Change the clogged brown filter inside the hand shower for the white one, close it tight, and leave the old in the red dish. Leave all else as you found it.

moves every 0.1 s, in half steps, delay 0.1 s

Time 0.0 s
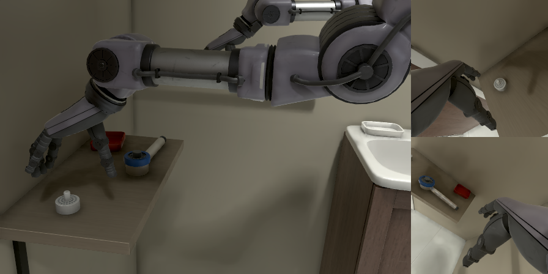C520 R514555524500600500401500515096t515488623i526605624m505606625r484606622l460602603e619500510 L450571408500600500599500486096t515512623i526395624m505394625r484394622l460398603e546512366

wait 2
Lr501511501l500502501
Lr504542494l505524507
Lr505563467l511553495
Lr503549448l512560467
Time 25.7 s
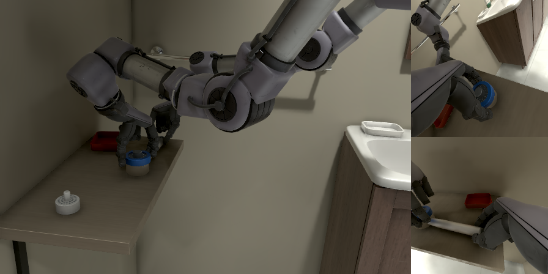C520 R476595506485579440403499523015t515532623i522561624m505562624r488543555l472540551e568528487 L467589464499600501428500431069t515496625i524412626m505412626r489460565l473463558e515536408

L500498500498606499500
L501498498499584497500
L503496499499544497500
L503498497498514499500
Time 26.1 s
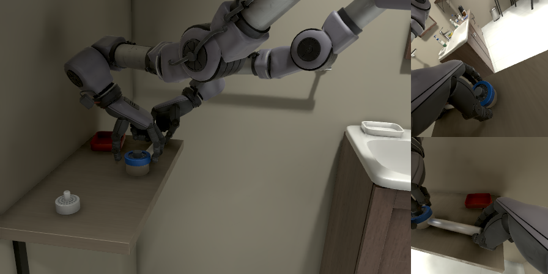C520 R476595506486579440403499523015t515532623i522561624m505562624r488543555l472540551e568528487 L466589464500600501400500495069t515495625i524412626m505412626r489460566l473462559e505520424

Rm500487495
hold
L501502498500498500500t500497500i500503500m500504500
L501502498499496502500t500494500i499506500m500505500
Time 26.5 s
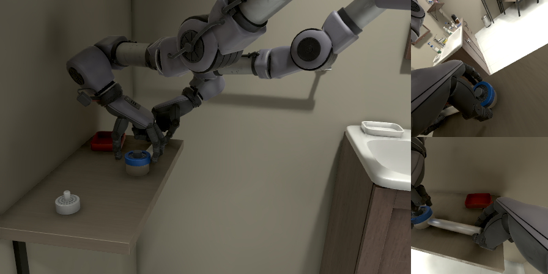C520 R476595506485579440403499523015t515532623i522561624m505562625r488543555l472540551e568528487 L467589464500600500400500501068t515495625i524412626m505412626r489460566l473462559e505519426

L501502498t500491500i500504500m500505500
Lt500496500i500504500m500505500
Lt500496500i500505500m500505500
Lt500495500i500503500m500503499
L500500500500476500500t501480497i499508499m500509498r500499498l500500498
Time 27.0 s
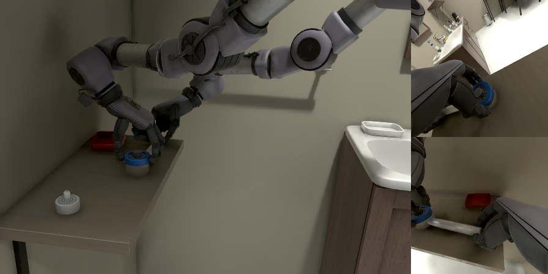C520 R476595506485579440403499523015t515532623i522561624m505562625r488543555l472540551e568528487 L467589464500600500400500499056t515489625i524418626m505418626r489460566l473462559e506519425

L500502500500434500500t502467493i499515498m500515496r500500497
L503502499500404500500t503465492i499516498m500516496r500500497l500500497
L504500500501396498500t502468492i499518497m500518495r500500497
L504500500503394499500t503472494i499516498m500516497r500500497l500500498
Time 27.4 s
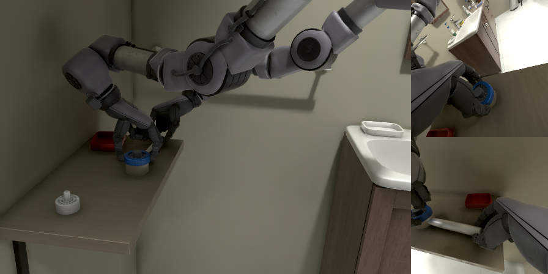C520 R476595506485579440403499523015t515532623i522561624m505562625r488543555l472540551e568528487 L466589464499600499408499460052t515486624i524419625m505418625r489460563l473462557e510529417

L502500501502394501500t502477496i499513499m500513498r500500497l500500498
L504500501500392500500t502481497i499510499m500511498r500499497l500500498
L502500501500392500500t502485498i499508499m500508498r500499497l500499498
L502500501502394501500t502488499i500506500m500507499l500499498
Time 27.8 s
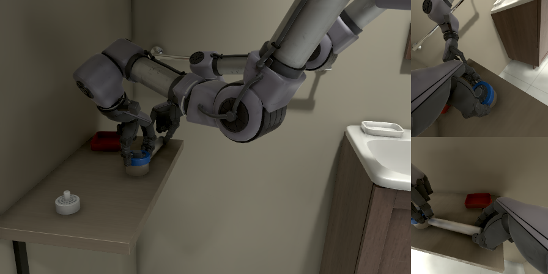C520 R476595506485579440403499523015t515532623i522561624m505562625r488543555l472540551e568528487 L467589464500600499462499408053t514487625i524419626m505419625r489460559l473462554e523542402

L502500501502394501500t501490499i500505500m500506499r500499498l500499498
L500500500500418500500t500495500i500503500m500503500r500499500l500500499
L500500500499462502500t500499500i500501500m500501500r500500501l500501501
L500500500499492502500t499500500i500499500m500499500
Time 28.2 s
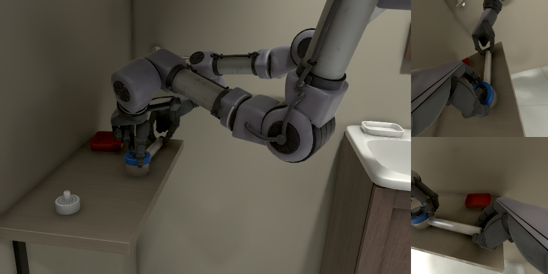C520 R476595506485579440403499523015t515532623i522561624m505563625r488543555l472540551e567528487 L467589464501600500532500405054t515488625i524419626m505419626r488458557l473461552e542547401

Lt500500499
L501502498500524500500t500500499i500499500m500499500
L501502498498564499500t500501500i500499500m500499500
L499500497498596499500t500505501i500495500m500495500l500500501
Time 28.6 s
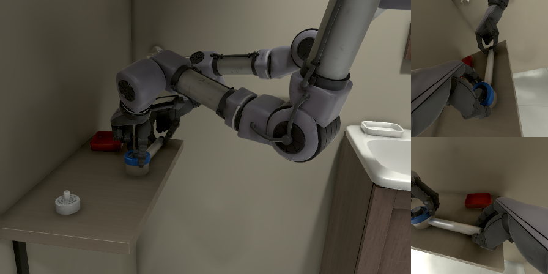C520 R476595506485579440403499523015t515532623i522561624m505562625r488543555l472540551e568528487 L467589464500600500530500405057t515490624i524418626m505417626r488459558l473462553e542547401

L498500499500608500500t500507501i501493500m500493500r500501504l500500503
L501500498501608498500t501504500i500495500m500496500r500501506l500500504
L501500498501606498500i500499500r500501506l500500504
L499498497501606498500r500500504l500500503
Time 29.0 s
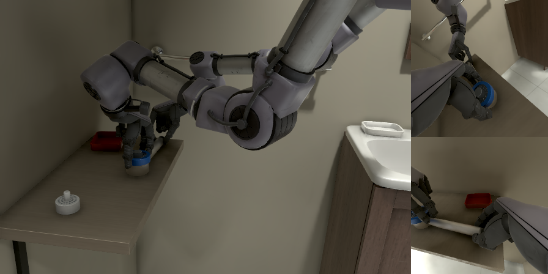C520 R476595506485579440403499523015t515532623i522561624m505562625r488543555l472540551e568528487 L467589464499600499459499409069t515495625i524411626m505411626r489460562l473462556e523542403

L499498497499608497500
L500498500498608499500t500497500i500501500m500503500l500500501
L502498501498606499500t500495500i500504500m500505500r500500501
L503498499499582497500i499508500m500505500
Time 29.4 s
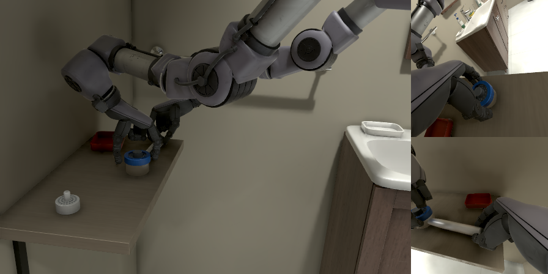C520 R476595506485579440403499523015t515532623i522561624m505562625r488543555l472540551e568528487 L466589464499600500407499464068t515495624i524412626m505412626r489460565l473462559e509528417

Lt500495500i499508500m500505500
Rt503530487i499482492 Lt500496500i500503500m500505500
Lt500496500i500498499m500504499
L501500498499478502500t500494500i500503500m500503499
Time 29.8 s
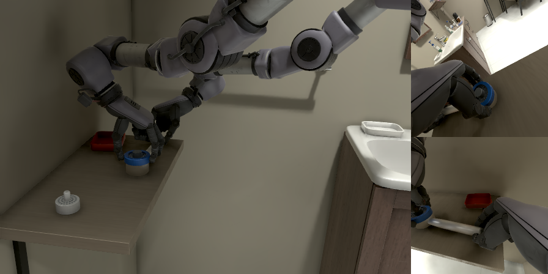C520 R476595506485579440403499523015t515532623i522561624m505562625r488543555l472540551e568528487 L467589464500600500400500499056t515490624i524418626m505418626r489460566l473462559e505519426

L501500498499436502500t501480498i499510499m500510498r500500497l500500498
L501502498500406500500t502467493i499517498m500517496
L503500499501394498500t503466492i499517497m500518495r500500497l500500497
L503500499502394501500t503468492i499517497r500500497
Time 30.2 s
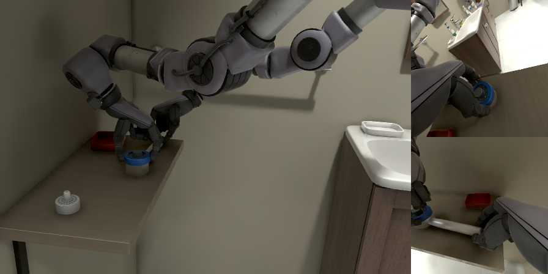C520 R476595506485579440403499523015t515532623i522560624m505562625r488543555l472540551e568528487 L467589464499600499408499460053t514487624i524419625m505419625r489460564l473462558e510529417

L503500499502394501500t503473495i499515498m500515497r500500497l500500498
L502500501502394501500t503478496i499512498m500512497r500500497l500500498
L502500501502396501500t503483497i499509499m500510498r500499497l500500498
L502500501502392501500t502488499i499507500m500508499l500499498
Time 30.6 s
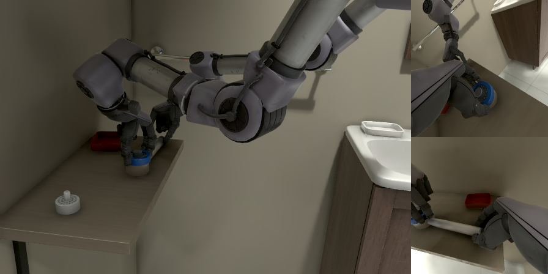C520 R476595506485579440403499523015t515532623i522560624m505562625r488543555l472540551e568528487 L467589464500600499462499408052t514487625i524419625m505419625r489460560l473462555e523542402

L502500501502394501500t502491499i500505500m500506499r500499497l500499498
L500500500502418501500t500495500i500503500m500503500r500500499l500500499
L500500500499462502500t500499500i500500499m500500499r500501501l500501501
Lt500499500m500499500
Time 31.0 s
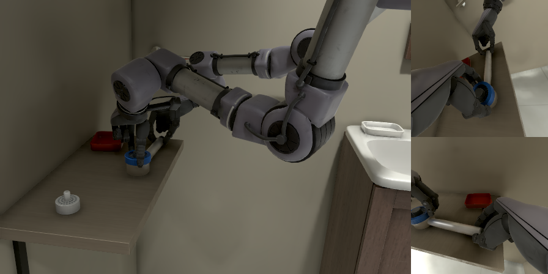C520 R476595506485579440403499523015t515532623i522561624m505562625r488543555l472540551e567528487 L467589464501600500532500405054t515488624i524419626m505419626r488459557l473462553e542547401

Lt500499500i500499500
L503500499500524500500t499500500m500499500r500500501
L503502499500566500500t500501500i500499500m500499500
L499502497500596500500t500505500i500496500m500495500
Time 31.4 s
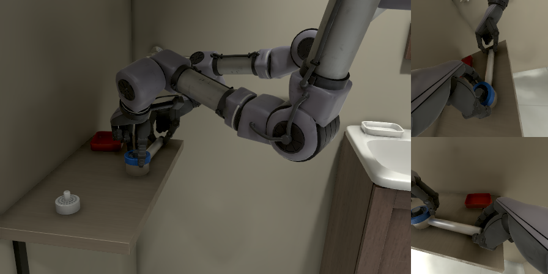C520 R476595506485579440403499523015t515532623i522561624m505562625r488543555l472540551e568528487 L467589464500600500530500405057t515490625i524418625m505418625r489460559l473463554e541546401

L499500497501606498500t500508500i501493500m500492500r500500503l500500503
L501498498501606498500t500505500i500495500m500495500r500500505l500500504
L501498498501608498500t500501500i500498500r500500505l500500504
L499500497501606498500
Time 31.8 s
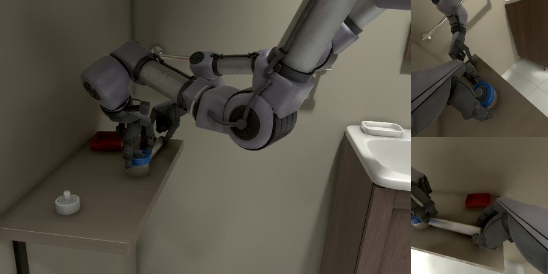C520 R476595506485579440403499523015t515532623i522560624m505562625r488543555l472540551e568528487 L467589464499600500459499409070t515496625i524412625m505411625r489460562l473463556e523542402

L499500497498606499500r500500502l500500502
L500498500498606499500
L502498501499606497500
L503498499499582497500
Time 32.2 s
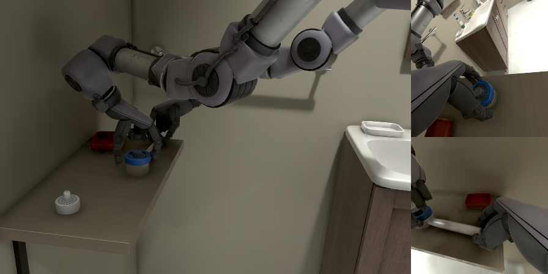C520 R476595506485579440403499523015t515532623i522560624m505562625r488543555l472540551e568528487 L467589464499600500407499464069t515495625i524412625m505411625r489460566l473463559e509528417

Rm500488496 L503498499498544499500
hold
hold
L503500499
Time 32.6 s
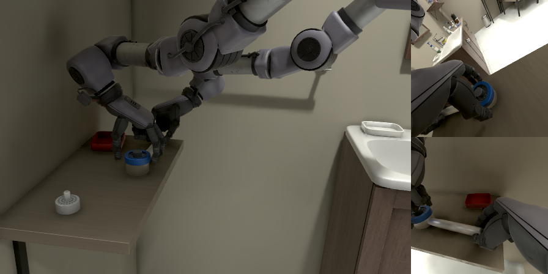C520 R476595506485579440403499523015t515532623i522560624m505562625r488543555l472540551e568528487 L467589464500600500400500501069t515495625i524412625m505411625r489460566l473463560e505518426

hold
hold
L501502498500498500500t500497500i500504500m500503500
L501502498500496500500t500494500i499506500m500507500
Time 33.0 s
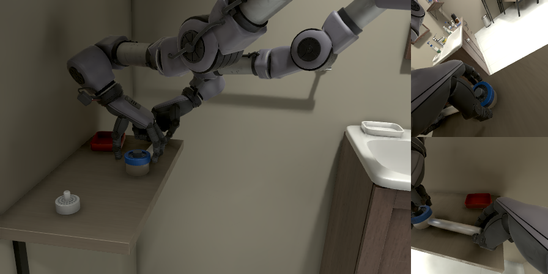C520 R476595506485579440403499523015t515532623i522560624m505562625r488543555l472540551e568528487 L467589464500600500400500501069t515495625i524412625m505411625r489460566l473463560e505519426

Lt500491500m500505500
Lt500496500i499505500m500505500
Lt500497500i500504500m500505500
L500500500500492500500t500495499m500503499
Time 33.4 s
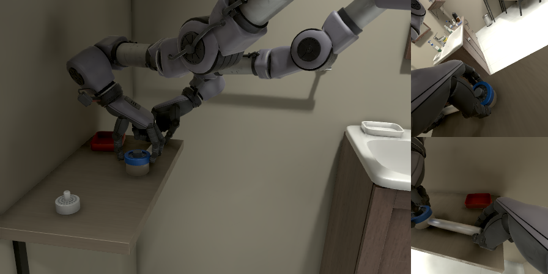C520 R476595506485579440403499523015t515532623i522560624m505562625r488543555l472540551e568528487 L467589464500600500400500499056t515489625i524417625m505417626r489460566l473463560e505519426

L500500500502456501500t501480497i499509499m500509498r500500498l500500498
L500500500502418501500t502467493i499515498m500515496r500500497
L505500498500398500500t502467492i499517498m500516496r500500497l500500497
L504500500501394498500t503469493i499517498m500517496r500500497
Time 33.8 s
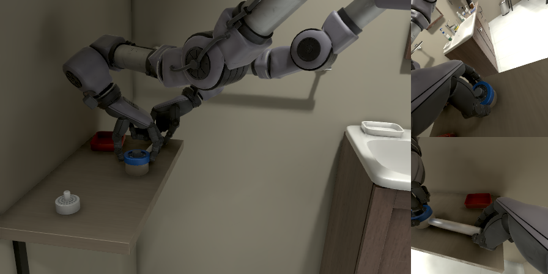C520 R476595506485579440403499523015t515532623i522560624m505562625r488543555l472540551e568528487 L466589464499600500405499469053t515486624i524419625m505418625r489460564l473463558e508527419

L502500501503394499500t503473495i499515498m500515497r500500497l500500498
L502500501500396500500t503478496i499513498m500512497r500500497l500500498
L502500501500392500500t502482497i499510499m500509498r500499497l500500498
L502500501502396501500t502487499i499507500m500507499r500499497l500500498
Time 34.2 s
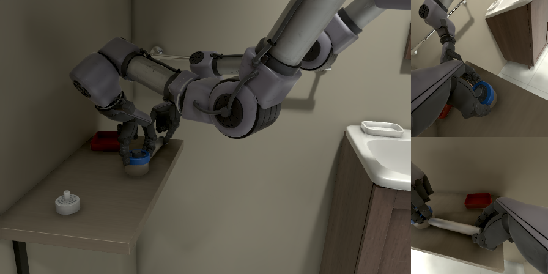C520 R476595506485579440403499523015t515532623i522560624m505562625r488543555l472540551e568528487 L467589464500600499454499411052t514487624i524420625m505419625r489460560l473463555e521541403

L502500501502394501500t502490499i500505499m500505499l500499498
L502500501500400500500t501493500i500504500m500504500
L500500500500438500500t500497500i500501500m500501500r500500501l500500501
Lt499500500i500500501m500500499
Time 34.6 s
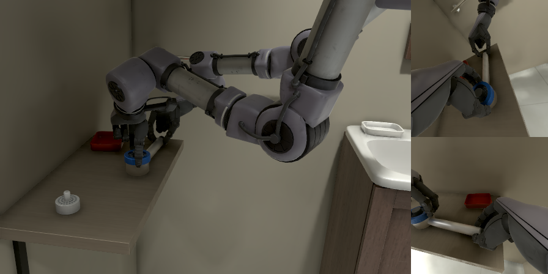C520 R476595506485579440403499523015t515532623i522560624m505562625r488543555l472540551e568528487 L467589464501600500527500404054t515488624i524419625m505419625r488459557l473462553e540546400

Li500499500m500499500
L501500498497508501500t500500499
L501502498497544501500t500501500i500499500m500499500
L501502498500582500500t500503500i500497500m500497500
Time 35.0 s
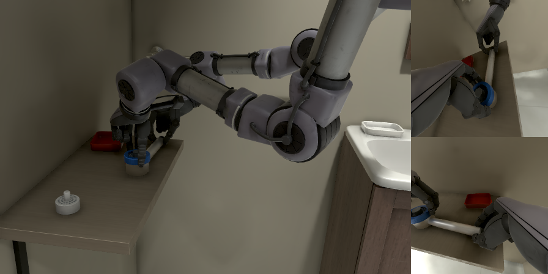C520 R476595506485579440403499523015t515532623i522560624m505562625r488543555l472540551e568528487 L467588464500600500534500406057t515489624i524418626m505417625r488459558l473462554e542547401

L499500497500602500500t500507500i501494500m500493500r500501502l500500502
L501500498500606500500m500494500r500501505l500500503
L500498500501608498500t500503500m500498500r500501506l500500504
L499498497501608498500
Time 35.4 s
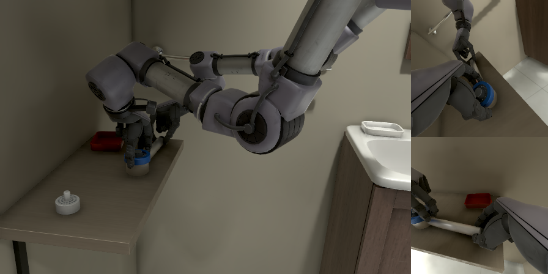C520 R476595506485579440403499523015t515532623i522560624m505562625r488543555l472540551e568528487 L467589464499600500469499405068t515495624i524412626m505411625r489460561l473462556e526543401

L499498497499606497500r500500503l500500502
L501500498498608499500t501497500i500501500m500502500
L500498500500606500500t500494500i500504500m500505500
L503498499499598497500i499508500m500505500
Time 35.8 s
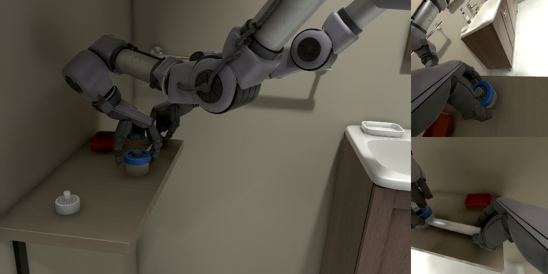C520 R476595506485579440403499523015t515531623i522560624m505562625r488543555l472540551e568528487 L466589464499600500411499455068t515495624i524412626m505412626r489460566l473462559e511530415

L502496501498562499500t500495500i500504500m500505500
L503498499t500495500i500504500m500505500
Li500500499
L501500498498492499500t501488499i500506499m500505498r500500499l500500499
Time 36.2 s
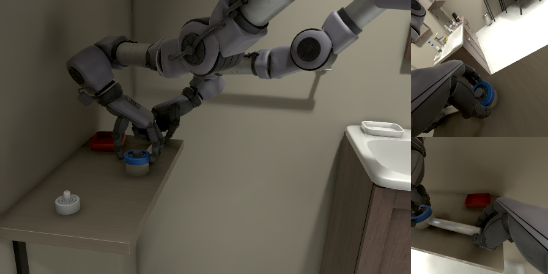C520 R476595506485579440403499523015t515532623i522560624m505562625r488543555l472540551e568528487 L467588464500600501400500499056t515489624i524417626m505418626r489460566l473462559e506520425

L501502498500456500500t502475496i499512499m500511497r500500497l500500497
L501502498500418500500t503465492i499517498m500517495
L503500497500398500500t503469493i499516498m500515496r500500497l500500498
L503500499501394498500t503471494m500516497r500500497l500500498
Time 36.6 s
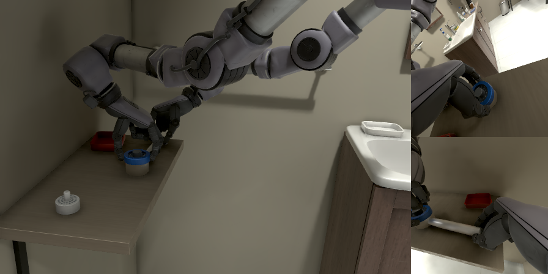C520 R476595506485579440403499523015t515532623i522560624m505562625r488543555l472540551e568528487 L467589464499600500405499469052t514486624i524419625m505419625r489460563l473462557e509527419

L503500499503394499500t503475495i499514498m500514497l500500498
L502500501502394501500t503480497i499511499m500512498r500500497l500500498
L502502501500392500500t503484498i499509499m500509498l500499498
L502500501500394500500t503487499i499507500m500507499r500499497l500499498
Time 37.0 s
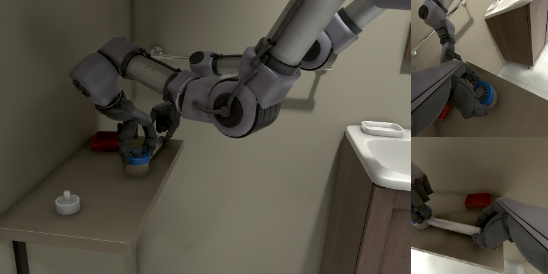C520 R476595506485579440403499523015t515532623i522560624m505562625r488543555l472540551e568528487 L467588464500600500454499411052t514486624i524419625m505419625r489460560l473462555e521541403

L502500501502394501500t502489499i499506500m500506499l500499498
L502502501502402501500t501492500i500504500m500505500
L502500501501440503500t500497500i500501500m500502500r500501501l500500501
L503500499499480502500t500499500i500500499m500499500
